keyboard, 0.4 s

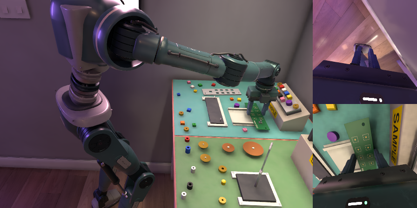R 441 630 847, 0 100 0, 100 0 -3, 53. L -422 1051 1098, -1 100 -3, 84 3 55, 21. Base. Camera 1454, 1 57 82, 100 -1 0

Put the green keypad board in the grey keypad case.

R> a10 r21 w3 x11
